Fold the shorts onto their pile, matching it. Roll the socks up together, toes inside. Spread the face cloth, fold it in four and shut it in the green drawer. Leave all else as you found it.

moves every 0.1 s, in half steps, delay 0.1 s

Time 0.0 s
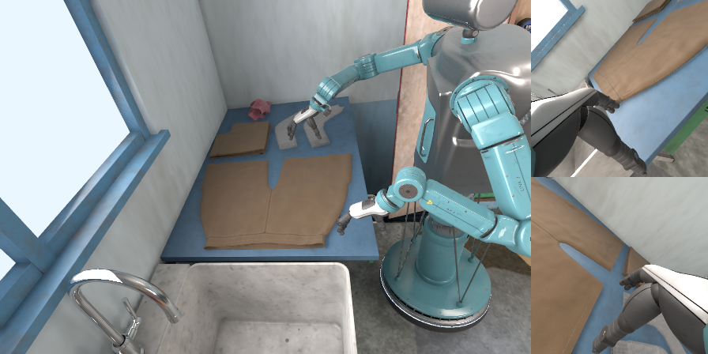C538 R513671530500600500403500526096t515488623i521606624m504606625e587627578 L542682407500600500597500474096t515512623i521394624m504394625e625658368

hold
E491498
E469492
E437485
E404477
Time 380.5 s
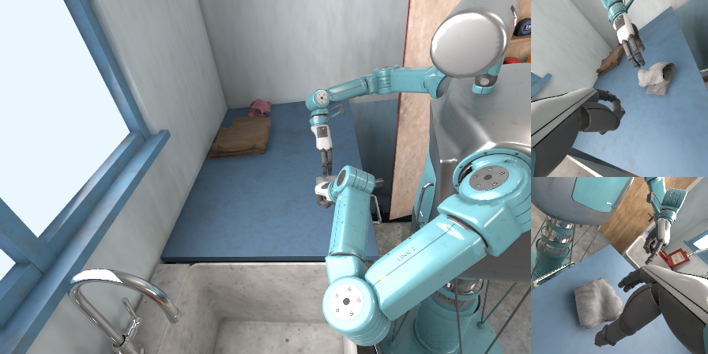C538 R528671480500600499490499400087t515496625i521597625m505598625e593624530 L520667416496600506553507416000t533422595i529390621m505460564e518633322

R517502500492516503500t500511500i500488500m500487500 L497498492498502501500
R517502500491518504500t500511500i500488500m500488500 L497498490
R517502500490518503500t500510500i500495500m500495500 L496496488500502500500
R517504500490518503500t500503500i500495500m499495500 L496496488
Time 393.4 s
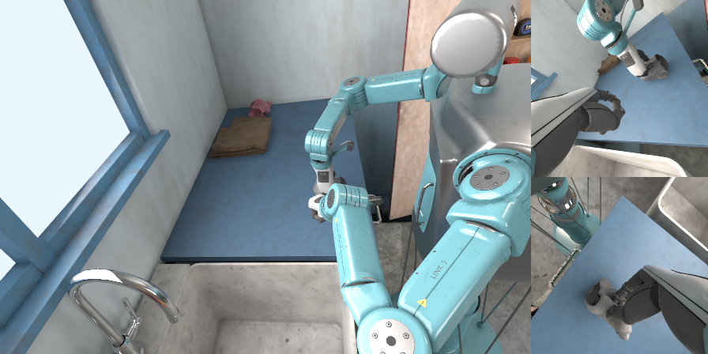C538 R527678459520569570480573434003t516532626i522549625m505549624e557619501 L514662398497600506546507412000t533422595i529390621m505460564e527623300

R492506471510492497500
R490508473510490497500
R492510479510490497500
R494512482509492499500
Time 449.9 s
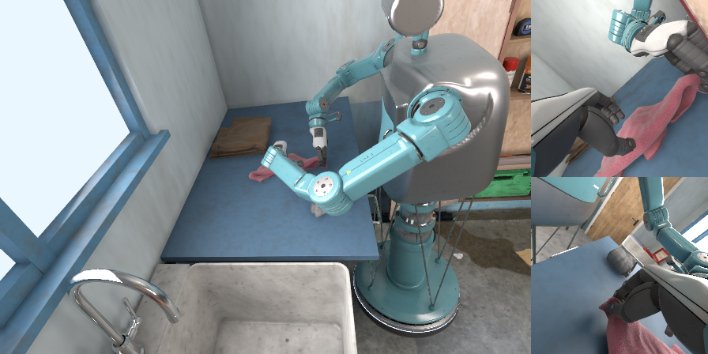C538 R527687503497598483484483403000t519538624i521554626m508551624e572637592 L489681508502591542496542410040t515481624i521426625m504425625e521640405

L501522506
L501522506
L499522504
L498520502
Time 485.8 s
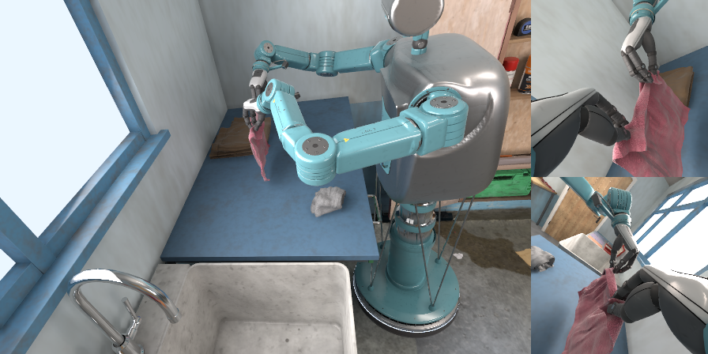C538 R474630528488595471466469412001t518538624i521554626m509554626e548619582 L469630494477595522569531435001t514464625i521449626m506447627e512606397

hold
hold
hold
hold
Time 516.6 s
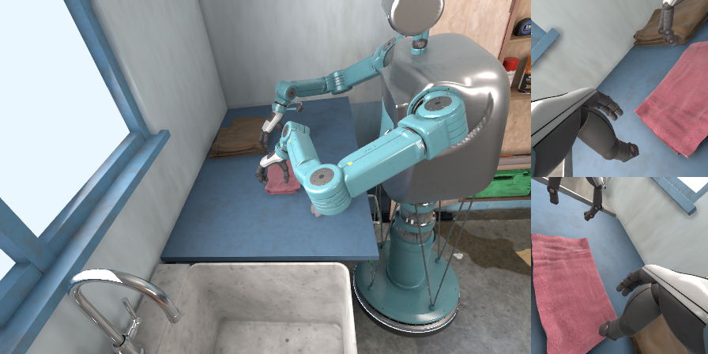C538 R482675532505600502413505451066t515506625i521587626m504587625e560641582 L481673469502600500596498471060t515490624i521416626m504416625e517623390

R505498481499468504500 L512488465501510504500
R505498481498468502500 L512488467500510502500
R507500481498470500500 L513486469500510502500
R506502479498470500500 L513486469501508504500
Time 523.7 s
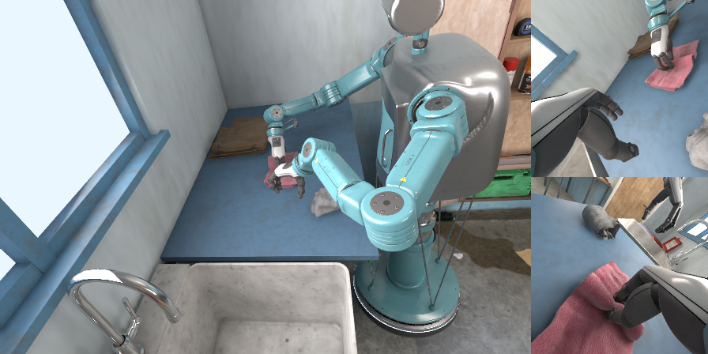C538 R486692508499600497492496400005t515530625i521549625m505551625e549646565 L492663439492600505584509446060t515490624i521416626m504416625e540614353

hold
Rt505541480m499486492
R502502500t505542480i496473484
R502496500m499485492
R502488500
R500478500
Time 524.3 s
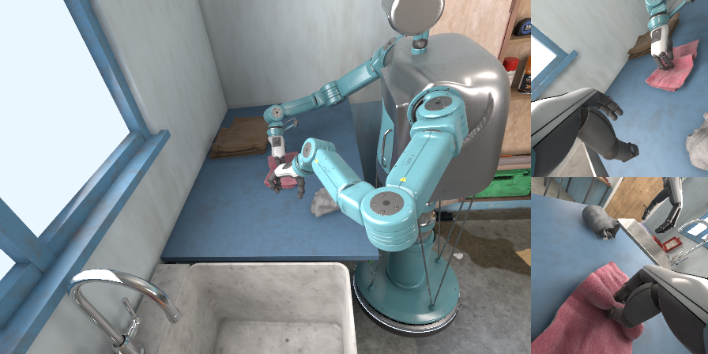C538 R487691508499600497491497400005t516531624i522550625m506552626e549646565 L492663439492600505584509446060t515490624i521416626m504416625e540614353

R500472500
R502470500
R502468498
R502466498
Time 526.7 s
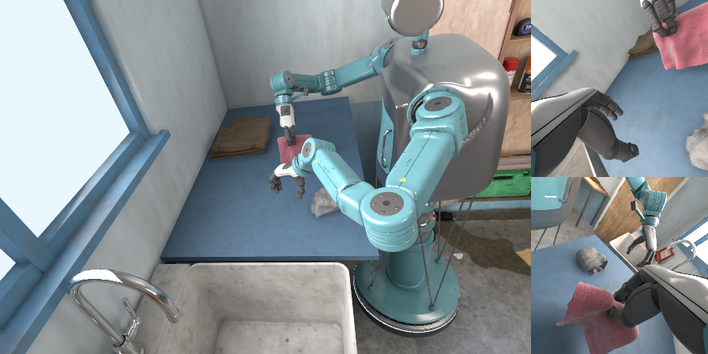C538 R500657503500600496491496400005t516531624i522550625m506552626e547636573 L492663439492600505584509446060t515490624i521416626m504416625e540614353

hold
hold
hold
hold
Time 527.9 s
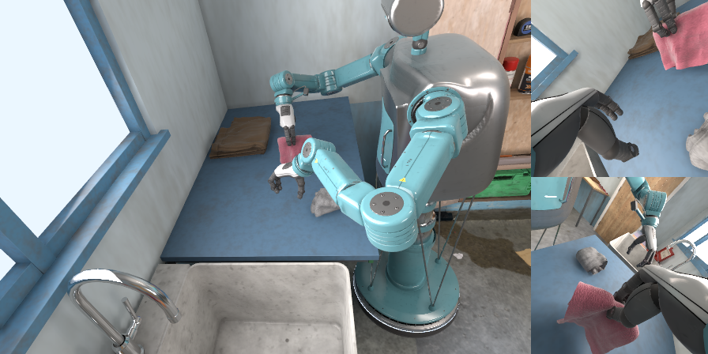C538 R500657503500600496491496400005t516531624i522550625m506552626e547636573 L492663439492600505584509446060t515490624i521416626m504416625e540614353

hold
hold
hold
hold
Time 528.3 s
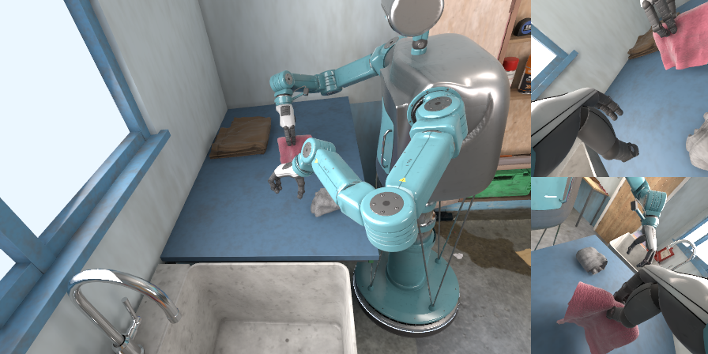C538 R500657503500600496491496400005t516531624i522550625m506552626e547636573 L492663439492600505584509446060t515490624i521416626m504416625e540614353

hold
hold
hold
R501508506498500500500
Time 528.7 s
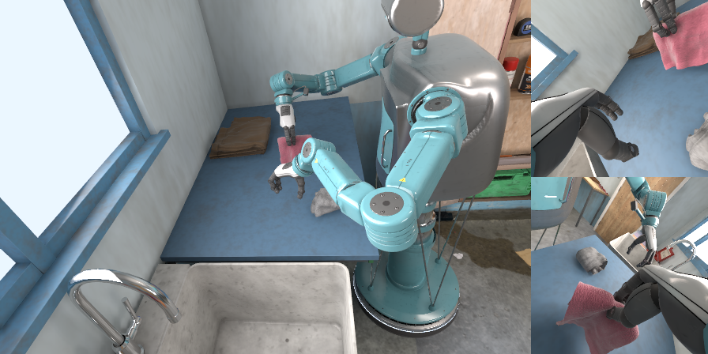C538 R500657503500600496491496400005t516531624i522550625m506552626e547636573 L492663439492600505584509446060t515490624i521416626m504416625e540614353

R502516514496500501500
R504520520494500501500
R502518522492500501500
R502516524492500501500i495472484
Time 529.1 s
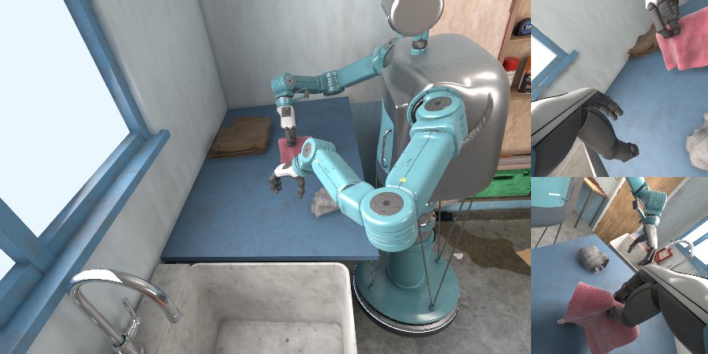C538 R500661506500600493491493401005t516531624i522550625m506552626e550638575 L492663439492600505584509446060t515490624i521416626m504416625e540614353

R503516528492500499500
R503514530492500499500
R502512534492500501500
R502512536492500501500
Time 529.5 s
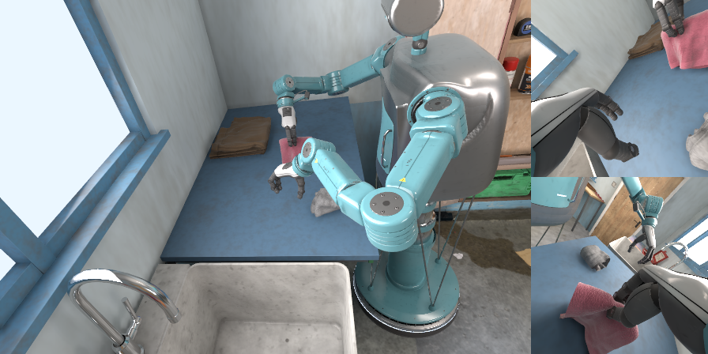C538 R501664511499599487491487401005t516531624i522550626m506552626e555640579 L492663439492600505584509446060t515490624i521416626m504416625e540614353

R503512538492500501500
R505514538492500499500
R504516536490500500500
R502518536490500502500
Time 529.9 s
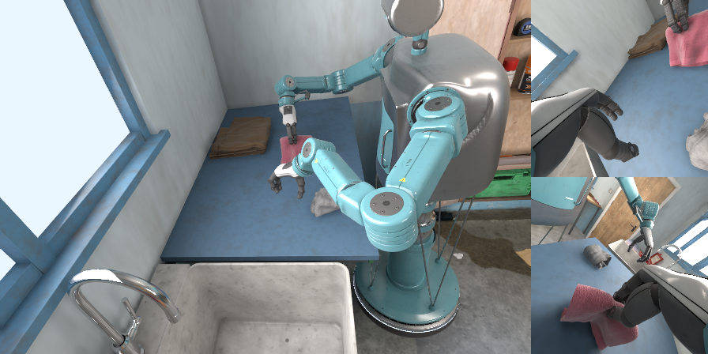C538 R501667519499598480491480402005t516532624i522550626m506552626e561642583 L492663439492600505584509446060t515490624i521416626m504416625e540614353

R502520536492500501500m500483491
R502520536492500499500
R504522534490500500500
R504522534490500502500t505542480
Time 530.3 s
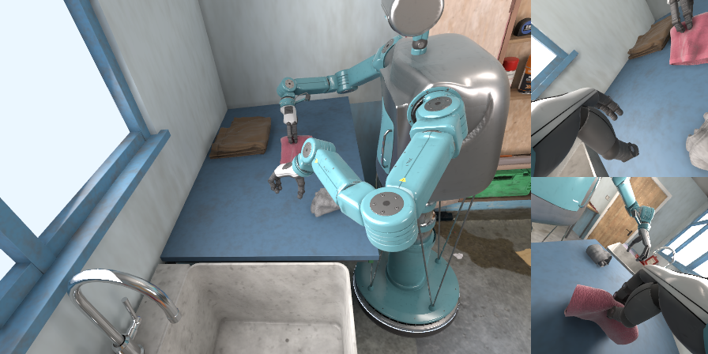C538 R502671527498596473491473404004t515532624i522550626m503551627e567643586 L492663439492600505584509446060t515490624i521416626m504416625e540614353

R504522534490500502500
R502524532490500500500
R504526532492500499500t505542479
R503524530492500501500m503483490
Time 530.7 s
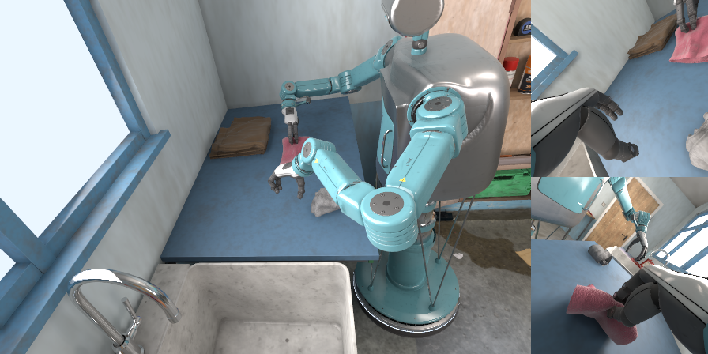C538 R503676534497594466491466406004t515532625i522551626m502552627e571645587 L492663439492600505584509446060t515490624i521416626m504416625e540614353

R503524530490500502500
R503526528490500502500
R503526526492498499500
R502524524492498499500
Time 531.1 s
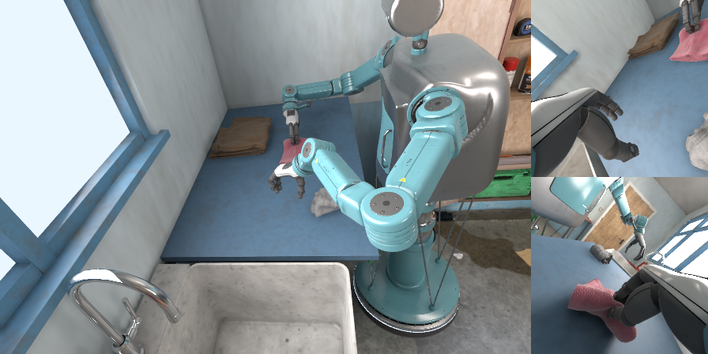C538 R503681540496591459492459409004t516532624i522551626m504552627e573647587 L492663439492600505584509446060t515490624i521416626m504416625e540614353

R502524522492500501500
R502524520492500501500
R502524520492500501500
R501522518492500499500
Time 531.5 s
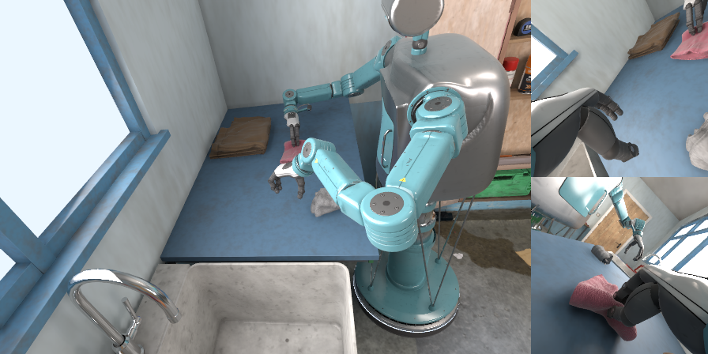C538 R504686544496589454492454412004t516533624i522551626m504552627e573648585 L492663439492600505584509446060t515490624i521416626m504416625e540614353

R502518514494500499500
R501510508496500501500
hold
R500502500
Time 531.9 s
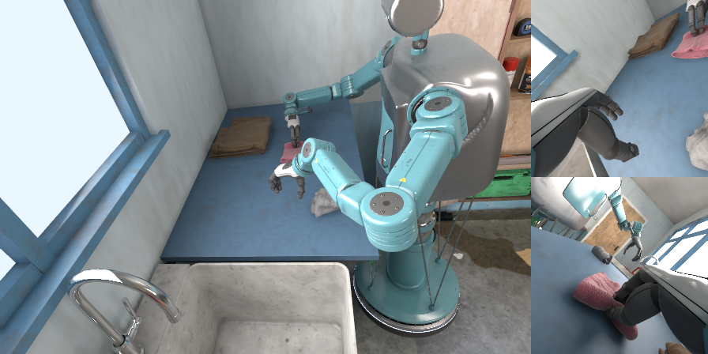C538 R504689547496586450492450414004t516533624i522551626m504552627e573649584 L492663439492600505584509446060t515490624i521416626m504416625e540614353

hold
E501500
E514502
E537506
E568511
E598516
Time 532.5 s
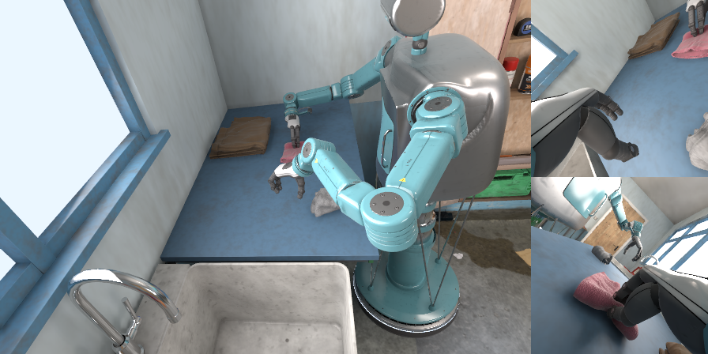C538 R504689547496587450492450414004t516533624i522551626m504552627e573650584 L492663439492600505584509446060t515490624i521416626m504416625e540614353

E624521
E643524
E655526
E658527
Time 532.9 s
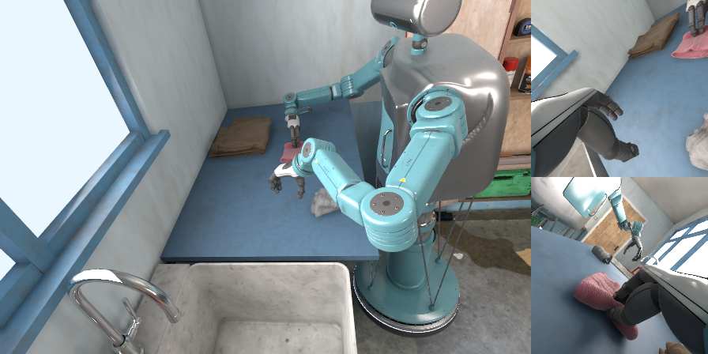C538 R504689547496587450492450414004t516533624i522551626m504552627e573650584 L492663439492600505584509446060t515490624i521416626m504416625e540614353

E653526
E639524
E617520
E588515
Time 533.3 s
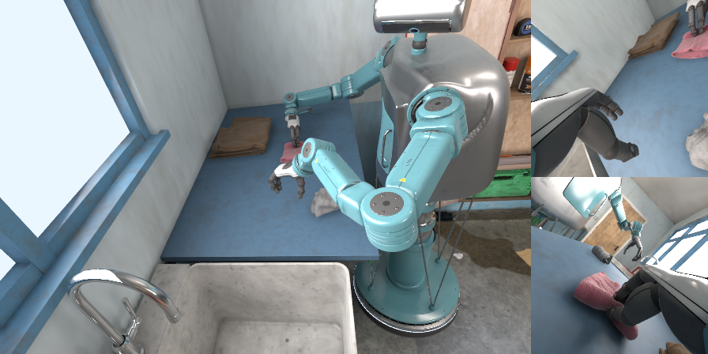C538 R504689547496587450492450414004t516533624i522551626m504552627e573649584 L492663439492600505584509446060t515490624i521416626m504416625e540614353

E555509
hold
hold
hold
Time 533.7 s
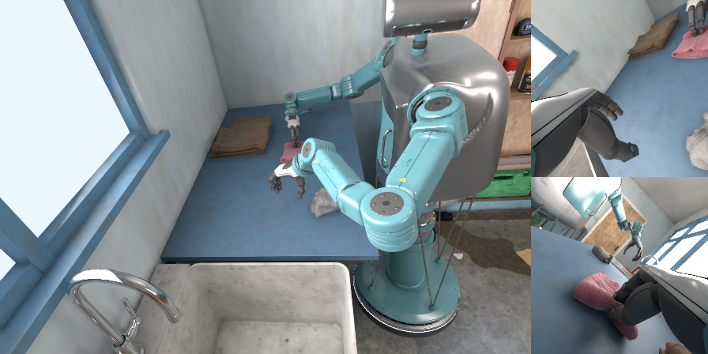C538 R504689547496587450492450414004t516533624i522551626m504552627e573650584 L492663439492600505584509446060t515490624i521416626m504416625e540614353

hold
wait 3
E491499
E470498
E441496
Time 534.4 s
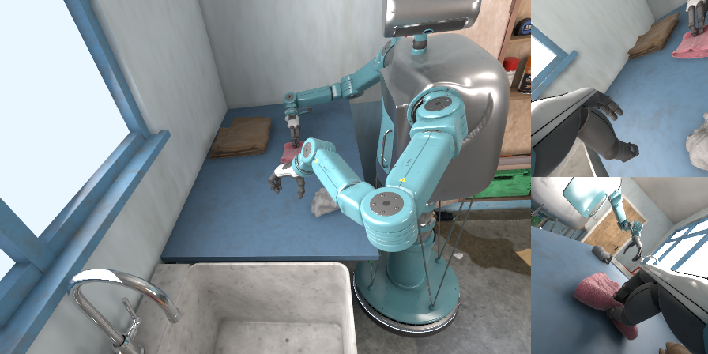C538 R504689547496587450492450414004t516533624i522551626m504552627e573650584 L492663439492600505584509446060t515490624i521416626m504416625e540614353

E411494
E383492
E362490
E348489
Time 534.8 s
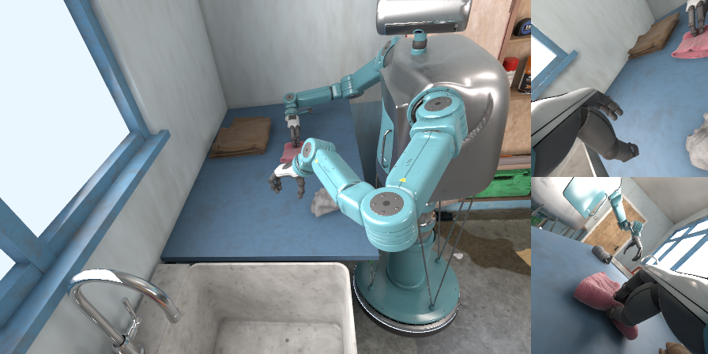C538 R504689547496587450492450414004t516533624i522551626m504552627e573650584 L492663439492600505584509446060t515490624i521416626m504416625e540614353

E344489
E348490
E361491
E383492
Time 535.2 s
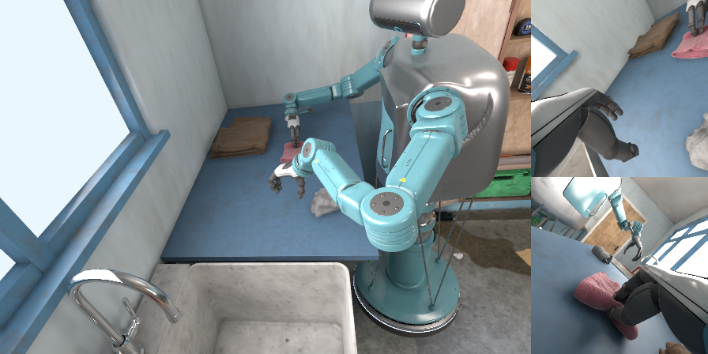C538 R504689547496587450492450414004t516533624i522551626m504552627e573650584 L492663439492600505584509446060t515490624i521416626m504416625e540614353

E411494
E444496
hold
hold
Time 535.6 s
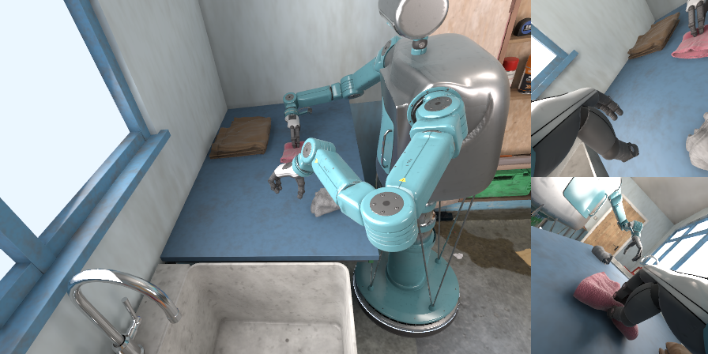C538 R504689547496587450492450414004t516533624i522551626m504552627e573650584 L492663439492600505584509446060t515490624i521416626m504416625e540614353

hold
hold
hold
hold
R499492496 L499500504502496502500t500498500m500501500
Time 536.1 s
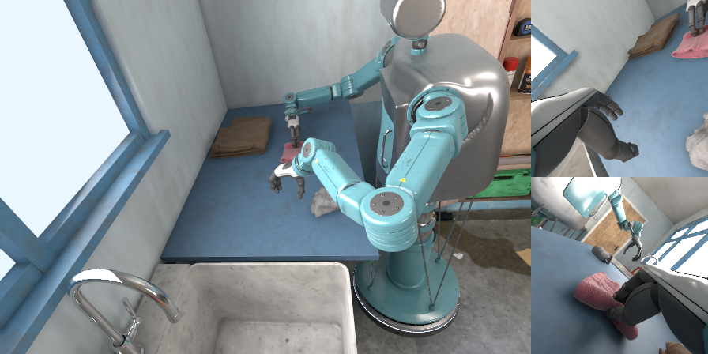C538 R504689547496587450492450414004t516533624i522551626m504552627e573650584 L492663439492600505584509446060t515490624i521416626m504416625e540614353

R499482492e501490508 L497500508503494506500t500494500i500504500m500505500
R496476488 L497500508503494510500
R498472486 L497500510505494509500t500495500i500505500m500505500
R498472486 L497502510505492509500t500496500i500505500m500504500
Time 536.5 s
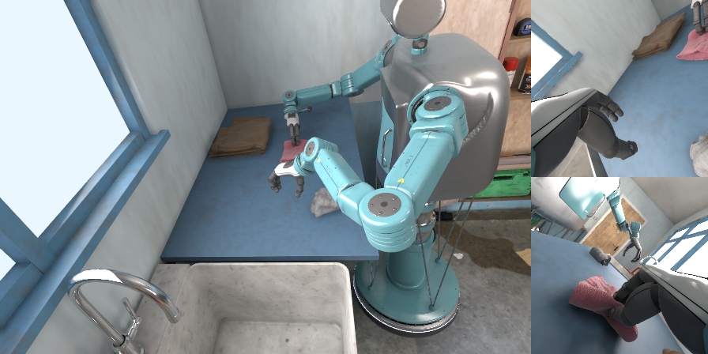C538 R504686545496587450492450414004t515533624i522551626m504552627e573648585 L492663440488599507585514450051t515486624i521419626m504420625e540615354

R498472484 L498500512505492511500t500496500i500503500m500502500
R498470482500500500500 L496500515505490511500t501483497i500511498m500506498
R497470480502500500500 L496500515506488513500t500497500i500503500m500502500
R495470478 L498500516506488513500t500503500i500499500m500501500
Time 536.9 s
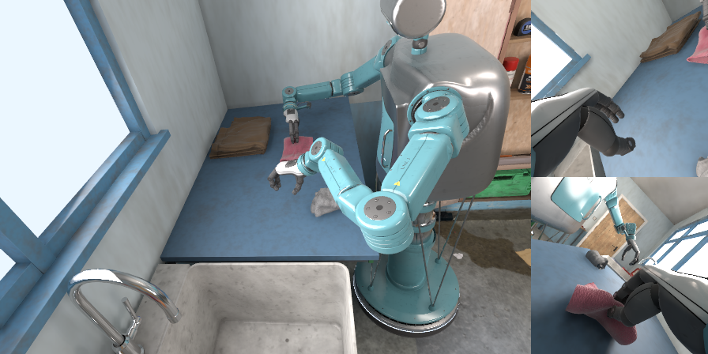C538 R503679541496587451492451413004t515533624i522551626m504552627e574647586 L491663443479597510587523457035t516476624i521427625m504425624e539618356

R495470476502500500500 L498500516506488513500m500498501
R497470476504500499500 L496502517506488515500
R495468476 L496502517506486515500
R495468478502500500500 L498502516506486515500
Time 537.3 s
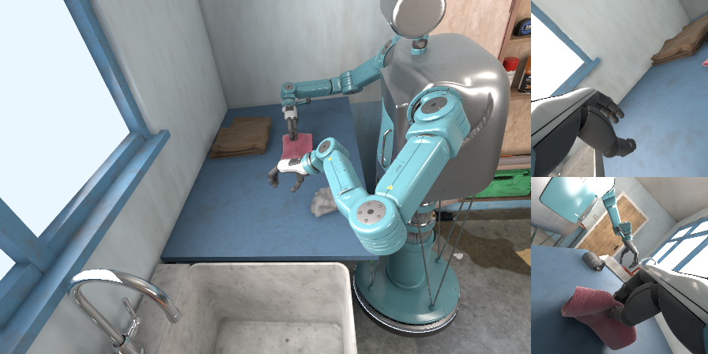C538 R502673536496588453492453412004t515533624i522551626m504552627e573646587 L489663447468594512588534466044t515482624i521424625m504424625e537623359

R495468480504498499500 L498502518506488513500e487522524
R495468480 L496502519504490514500e485520524
R496468482502500500500 L496500517504492514500
R496470484504500499500 L496502515504492514500
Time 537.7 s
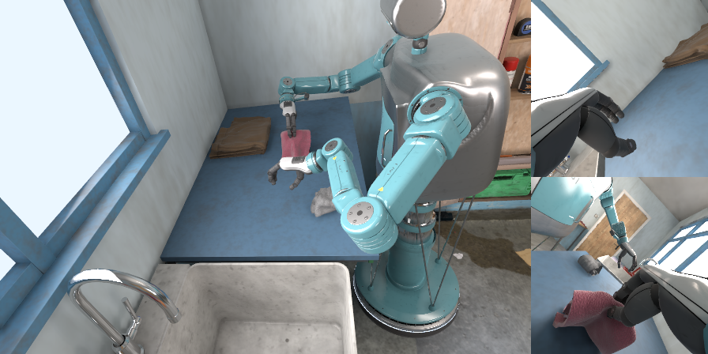C538 R501666532497589455492455411004t515533624i522551626m504552627e570644587 L488663451457590512586545475044t515483624i521423625m504424625e534629364

R496470484 L498502514502492512500
R494470485502500500500 L498502514502492512500
R495472489502500500500 L498500514504492512500
R497474490504500501500 L498502514503494510500
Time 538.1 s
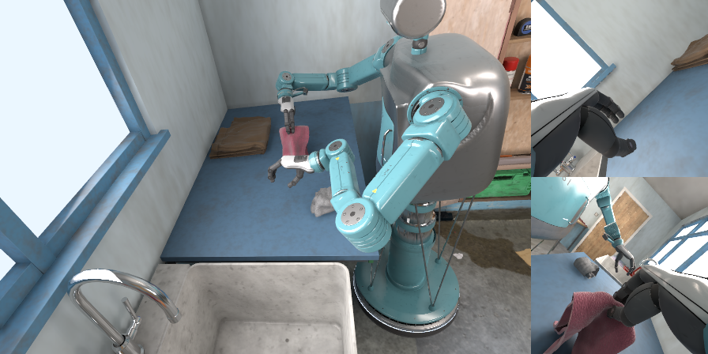C538 R500659529497591458492458410004t515532625i522551626m504552627e567642587 L487663454448585511583553482044t515483624i521423625m504424625e532634369

R497478492 L498500512501496508500
R498486496 L499500506501496506500
hold
hold
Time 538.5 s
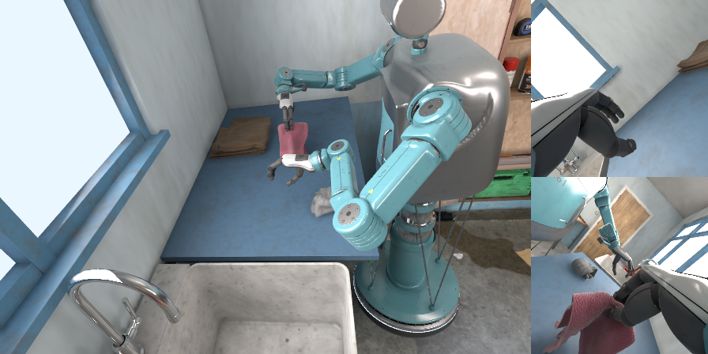C538 R500656528496591459492459409004t515532625i522551626m504552627e566640587 L487663456444582510581557485044t515483624i521423625m504424625e532637373

hold
L500500500
hold
hold
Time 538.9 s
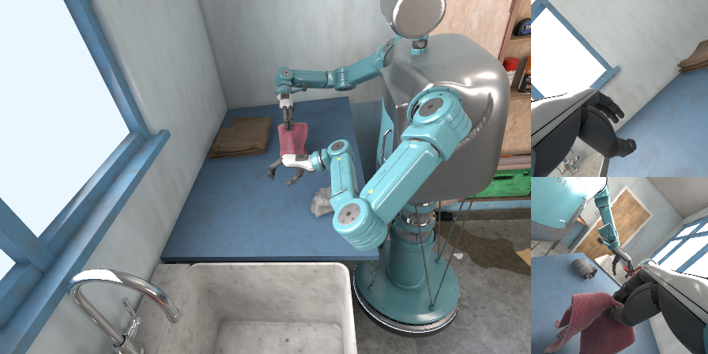C538 R500656528496591459492459409004t515532625i522551626m504552627e566640587 L487663456444582510581557485044t515483624i521423625m504424625e532637373

hold
hold
B496500500
B487501500
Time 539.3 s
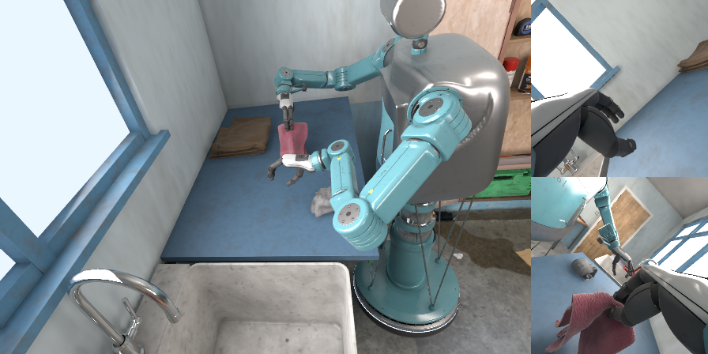C538 R500656528496591459492459409004t515532625i522551626m504552627e566640587 L487663456444582510581557485044t515483624i521423625m504424625e532637373

B477502500
B467503500
B459504499
B452504499
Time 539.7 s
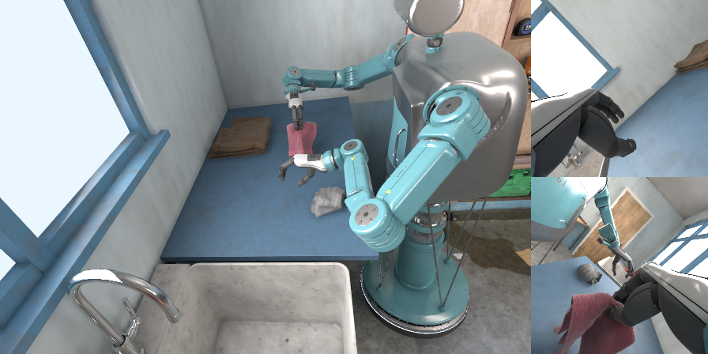C538 R511656525496591459492459409004t515532625i522551626m504552627e575640585 L498663453444582510581557485044t515483624i521423625m504424625e541637371

B445504499
B440505500
B437506500
B435506499
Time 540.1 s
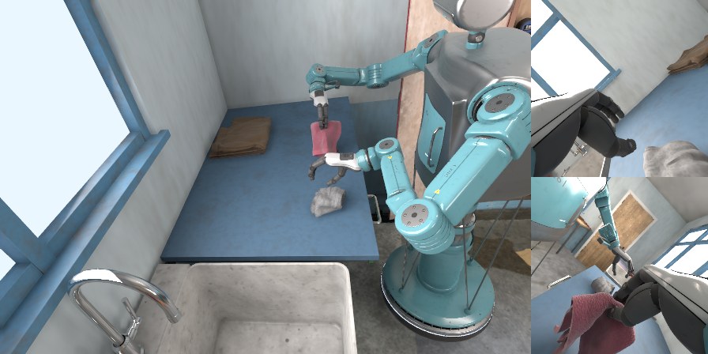C538 R536656520496591459492459409004t515532625i522551626m504552627e598640580 L523663448444582510580557485044t515483624i521423625m504424625e564637366

B434506499
R500500500 B435506499
B438505499
B441505500
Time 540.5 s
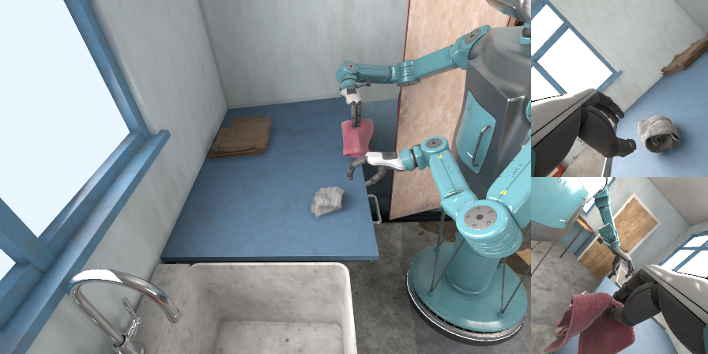C538 R565656514496591459492459409004t515532625i522551626m504552627e628640573 L552663442444582511580557485044t515483624i521423625m504424625e592637360

B446505500
R500500500 B453504499
B461503499
B469503500
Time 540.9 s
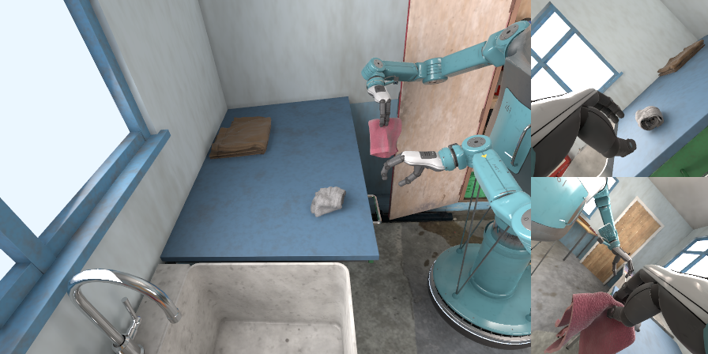C538 R588656509496591459492459409004t515532625i522551626m504552627e652640568 L575662437443582511580558485044t515483624i521423625m504424625e616637355

B478502500
B488501500
hold
R496502503500500498500
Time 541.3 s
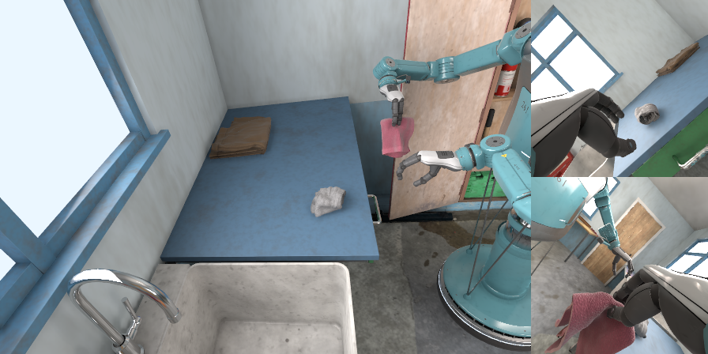C538 R596656507496591459492459409004t515532625i522551626m504552627e662640566 L583662435443582511580558485044t515483624i521423625m504424625e626637353

hold
hold
hold
hold
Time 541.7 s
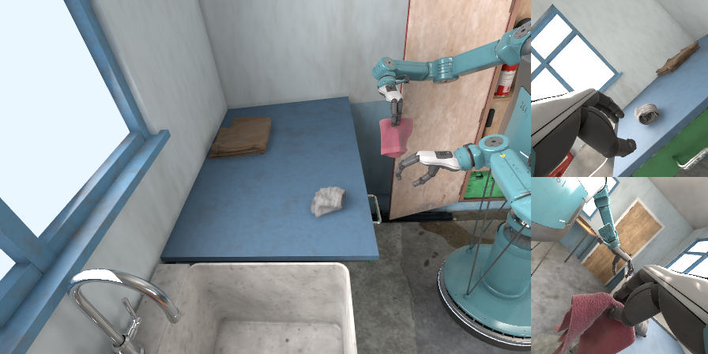C538 R595656507496591459491459409004t515532625i522551626m504552627e662640566 L582663436444582511580557485044t515483624i521423625m504424625e626637353

hold
hold
hold
hold
